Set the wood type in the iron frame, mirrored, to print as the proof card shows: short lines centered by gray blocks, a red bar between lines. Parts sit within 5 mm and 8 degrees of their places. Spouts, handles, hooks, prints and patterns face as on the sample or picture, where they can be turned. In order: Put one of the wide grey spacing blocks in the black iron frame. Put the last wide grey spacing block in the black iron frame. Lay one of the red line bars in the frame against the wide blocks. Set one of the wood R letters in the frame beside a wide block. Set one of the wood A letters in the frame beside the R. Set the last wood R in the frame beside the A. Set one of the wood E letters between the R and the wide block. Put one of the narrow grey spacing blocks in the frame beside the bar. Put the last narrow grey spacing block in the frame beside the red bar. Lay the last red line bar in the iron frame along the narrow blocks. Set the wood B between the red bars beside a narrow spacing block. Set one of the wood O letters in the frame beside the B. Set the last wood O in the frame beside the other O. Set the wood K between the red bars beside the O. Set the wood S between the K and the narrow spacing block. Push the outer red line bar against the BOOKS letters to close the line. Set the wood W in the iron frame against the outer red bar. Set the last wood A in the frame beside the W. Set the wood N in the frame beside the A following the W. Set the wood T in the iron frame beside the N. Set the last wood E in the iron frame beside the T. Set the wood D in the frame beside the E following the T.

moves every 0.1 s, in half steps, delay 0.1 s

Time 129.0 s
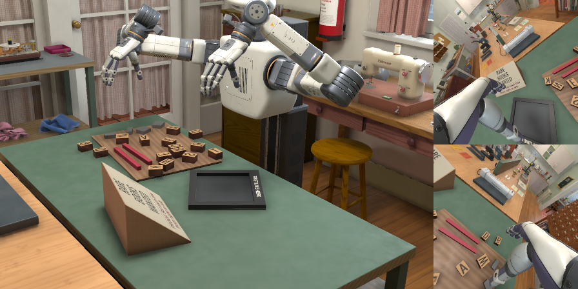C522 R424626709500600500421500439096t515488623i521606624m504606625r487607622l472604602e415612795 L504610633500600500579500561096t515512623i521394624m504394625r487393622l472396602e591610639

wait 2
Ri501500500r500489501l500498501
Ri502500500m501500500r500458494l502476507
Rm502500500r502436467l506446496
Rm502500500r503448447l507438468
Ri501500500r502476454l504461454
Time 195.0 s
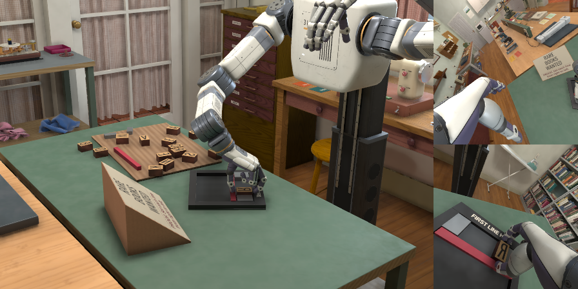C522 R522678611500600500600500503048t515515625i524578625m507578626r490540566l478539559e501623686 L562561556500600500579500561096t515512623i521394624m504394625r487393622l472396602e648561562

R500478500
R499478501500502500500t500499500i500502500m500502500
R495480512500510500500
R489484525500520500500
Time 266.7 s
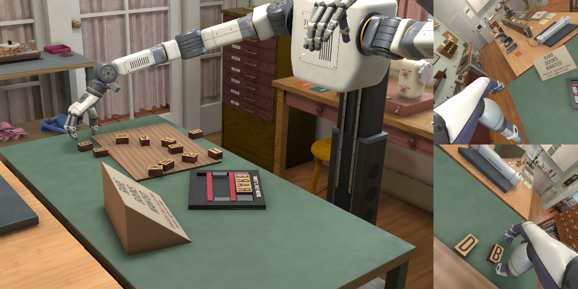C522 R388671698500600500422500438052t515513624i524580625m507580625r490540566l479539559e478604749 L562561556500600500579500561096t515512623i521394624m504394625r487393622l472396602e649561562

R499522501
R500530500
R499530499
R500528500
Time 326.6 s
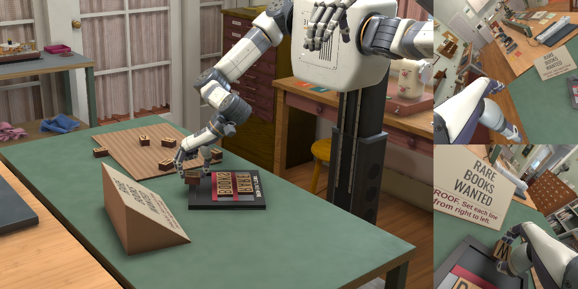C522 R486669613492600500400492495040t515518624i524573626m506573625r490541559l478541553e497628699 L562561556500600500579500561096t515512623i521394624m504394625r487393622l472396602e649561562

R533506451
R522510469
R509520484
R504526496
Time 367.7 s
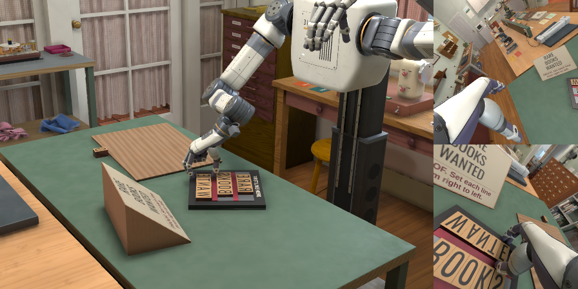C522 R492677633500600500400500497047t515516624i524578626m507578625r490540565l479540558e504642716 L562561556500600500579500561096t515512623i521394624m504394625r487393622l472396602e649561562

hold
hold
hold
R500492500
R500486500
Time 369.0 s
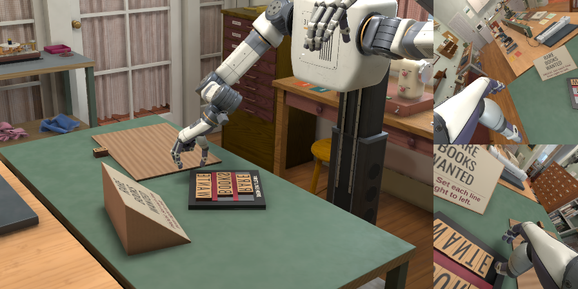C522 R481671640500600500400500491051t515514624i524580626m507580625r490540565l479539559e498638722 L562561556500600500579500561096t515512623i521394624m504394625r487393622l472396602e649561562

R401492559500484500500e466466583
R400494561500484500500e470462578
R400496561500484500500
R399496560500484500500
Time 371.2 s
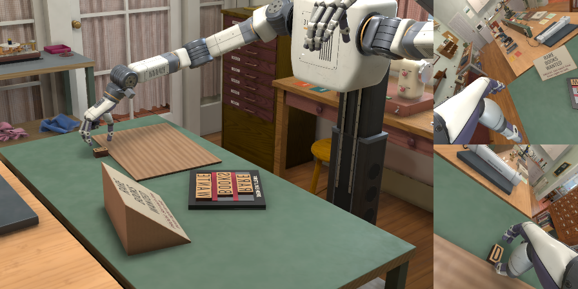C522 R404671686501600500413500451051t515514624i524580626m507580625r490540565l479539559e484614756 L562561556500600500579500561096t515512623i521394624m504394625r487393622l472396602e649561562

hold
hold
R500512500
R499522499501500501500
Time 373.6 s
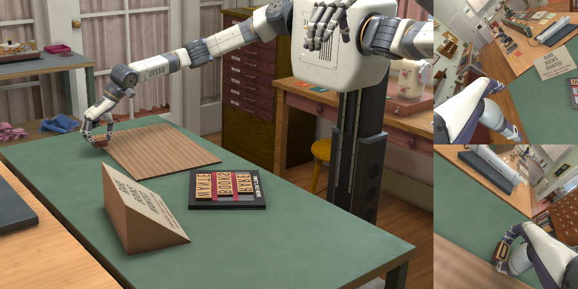C522 R404671686500600500413500451040t515518624i524573625m506573625r490541560l478541554e484614756 L562561556500600500579500561096t515512623i521394624m504394625r487393622l472396602e649561562

R534492482499504501500
R558490471499508501500e508498524
R574492465499512501500
R594494455499516501500
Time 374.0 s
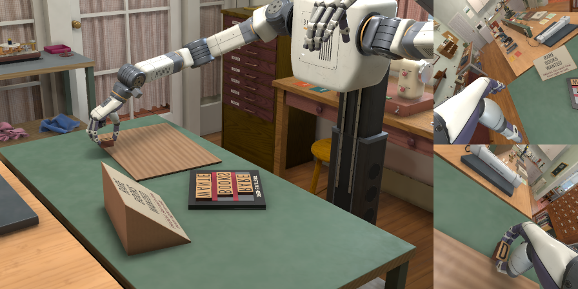C522 R412669682499600500411499454040t515518624i524573625m506573625r490541559l478541554e485614758 L562561556500600500579500561096t515512623i521394624m504394625r487393622l472396602e649561562

R606496447499518501500
R613496443499518501500
R614498441500518503500
R613500443500518503500
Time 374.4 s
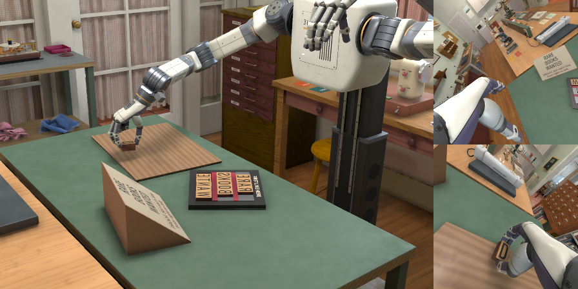C522 R432668672497600499406497465040t515518624i524573625m506573625r490541559l478541554e487618759 L562561556500600500579500561096t515512623i521394624m504394625r487393622l472396602e649561562

R612500444499520501500
R612500444499518501500e513542450
R613502443500518503500e515542438
R612502444500518503500e519544428
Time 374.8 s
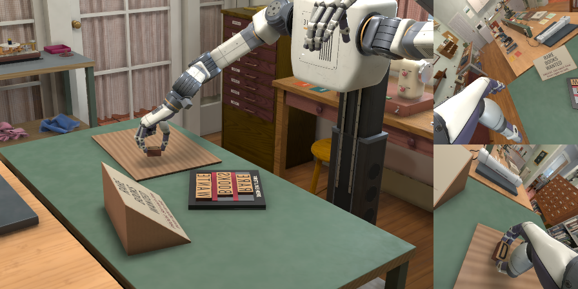C522 R454668661495600499403495477040t515518624i524573625m506573625r490541559l478541554e490626752 L562561556500600500579500561096t515512623i521394624m504394625r487393622l472396602e648561562

R613502443500518503500e525548421
R612502444500518503500e531548415
R609504444500518503500e536544412
R595506451501516501500t502506500e537536420
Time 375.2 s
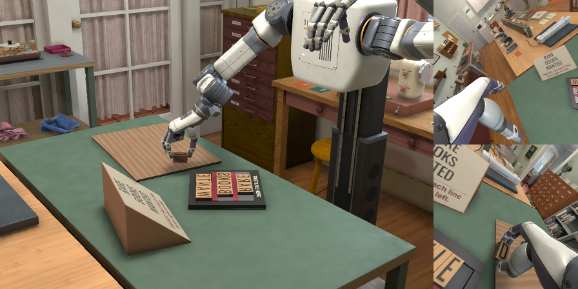C522 R479669649492600499401492491040t515518624i524573625m506573625r490541559l478541554e497637733 L562561556500600500579500561096t515512623i521394624m504394625r487393622l472396602e648561562

R578508460501512501500e533528433
R554508473500508500500e526518453
R534512482500506500500
R516520491
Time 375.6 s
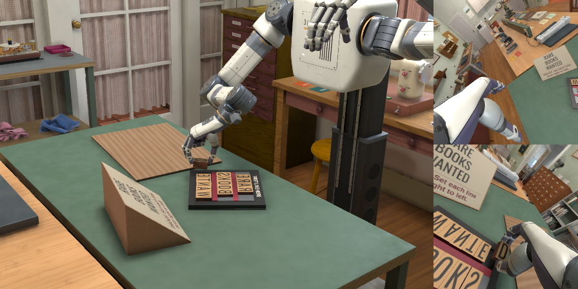C522 R491670642491600500400491498040t516518625i524573625m506573625r490541559l478541554e502642723 L562561556500600500579500561096t515512623i521394624m504394625r487393622l472396602e648561562

R508528494
R501524496
R503516494
R505510497
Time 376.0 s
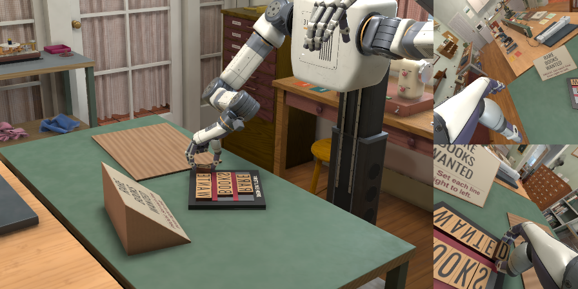C522 R492674641491600500400491498040t516518625i524573625m506573625r490541559l478541554e504643722 L562561556500600500579500561096t515512623i521394624m504394625r487393622l472396602e649561562

R507508498
R503508500500500494500
R496508499501500487500t500506499m500498499
R492510500499500486500
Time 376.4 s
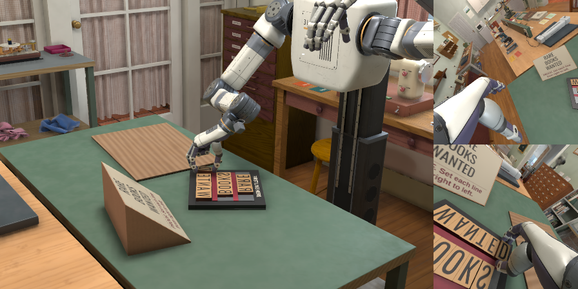C522 R492676641495600500400495498040t516518625i524573625m506573625r490541559l478541554e505643722 L562561556500600500579500561096t515512623i521394624m504394625r487393622l472396602e649561562

R493508499499500489500t500505499i499497499
R496506502t500502500i500499500m500499500
R497502500t500499500i500501500m500501500
Rt501497500i500503500m500504500
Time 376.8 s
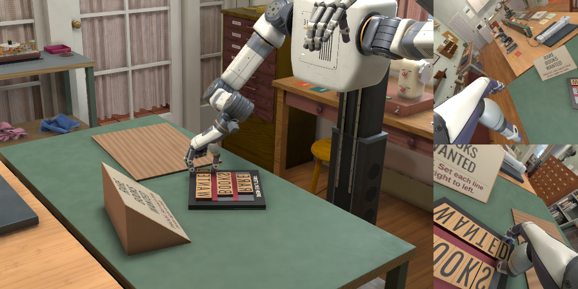C522 R492677641500600500400500498041t515517624i524573625m506573625r490541559l478541554e505644723 L562561556500600500579500561096t515512623i521394624m504394625r487393622l472396602e649561562

Rt501497500i500504500m500504500
Ri500503500
Rt499500500i500503500r500500502l500500502
Rt499501500m500501500r500499505l501498503
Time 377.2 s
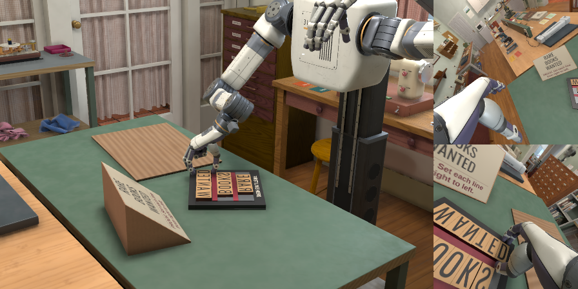C522 R491677641500600500400500498048t516514625i524577625m506577625r490541559l478541554e505643723 L562561556500600500579500561096t515512623i521394624m504394625r487393622l472396602e649561562

R497498500
Rt500501500r500499504l501499503
hold
Rt500501500r500500502
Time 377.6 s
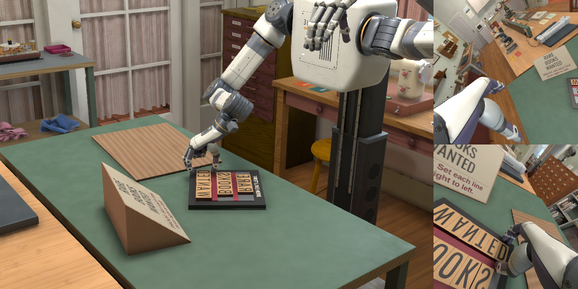C522 R491677641500600500400500498048t515515625i524578625m506578625r490540565l479539559e504643723 L562561556500600500579500561096t515512623i521394624m504394625r487393622l472396602e649561562

Rl500500501
hold
Rt500502500
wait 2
R500494500
R500488500
R500482500
R499480501t500495500i500506500m500506500
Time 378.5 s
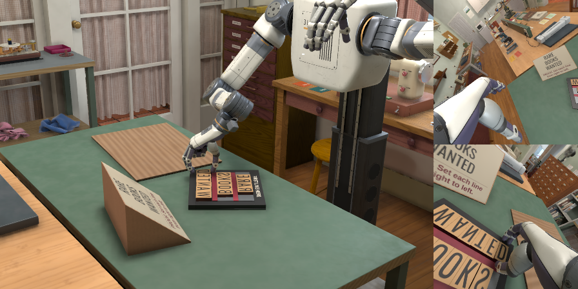C522 R491676641500600500400500498047t515516625i524578625m506578625r490540566l479539559e504643723 L562561556500600500579500561096t515512623i521394624m504394625r487393622l472396602e649561562

R495476512500494500500t500482500i500518500m500518500
R489470528500488500500t500472498i500527499m500528500e476484533
R481462548500482500500t500477498m500522500e465474557
R474450562500476500500
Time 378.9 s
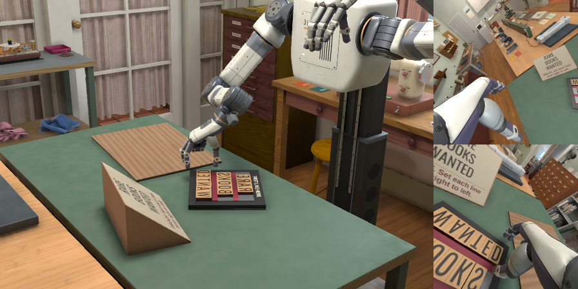C522 R490671644500600500400500493089t515496624i524601626m507600626r490540566l479539559e500640728 L562561556500600500579500561096t515512623i521394624m504394625r487393622l472396602e649561562

R466440577500468500500
R462432587500464500500
R464428591500462500500
R465428590500462500500
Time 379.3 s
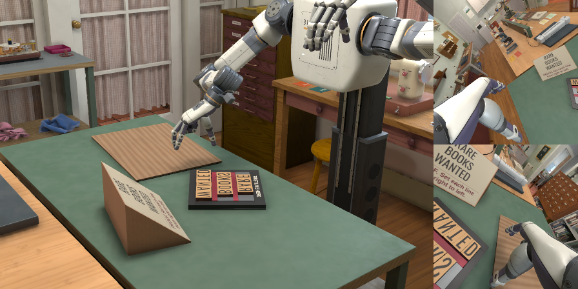C522 R484660657500600500403500475096t515488623i524606624m507606625r490540566l479539559e494634744 L562561556500600500579500561096t515512623i521394624m504394625r487393622l472396602e649561562

R469438577500466500500
R474450562500474500500
R481464545501482499500
R486476531501488499500e497454546
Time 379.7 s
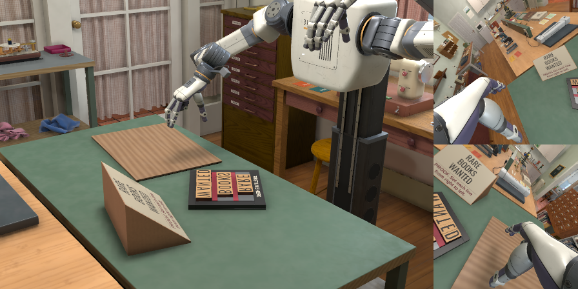C522 R478648673499600500411499454096t515488623i524606624m507606625r490540566l479539559e491619766 L562561556500600500579500561096t515512623i521394624m504394625r487393622l472396602e649561562

R492488515
R496496504500498500500
hold
hold
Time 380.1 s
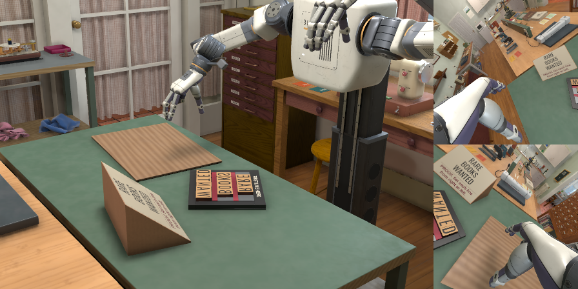C522 R476645677500600500414500449096t515488623i524606624m507606625r490540566l479539559e491613772 L562561556500600500579500561096t515512623i521394624m504394625r487393622l472396602e648561562

hold
hold
hold
hold
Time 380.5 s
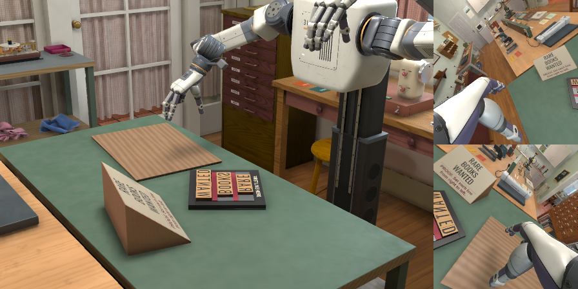C522 R476645677500600500414500449096t515488623i524606624m507606625r490540566l479539559e491613772 L562561556500600500579500561096t515512623i521394624m504394625r487393622l472396602e648561562

hold
hold
hold
hold
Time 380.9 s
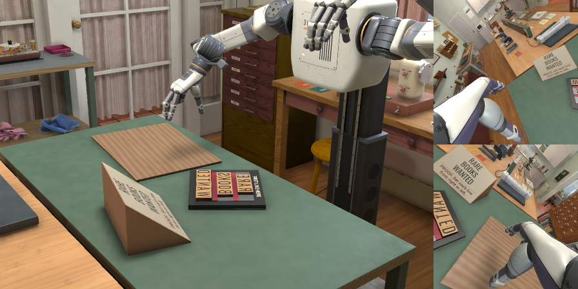C522 R476645677500600500414500449096t515488623i524606624m507606625r490540566l479539559e491613772 L562561556500600500579500561096t515512623i521394624m504394625r487393622l472396602e648561562

done
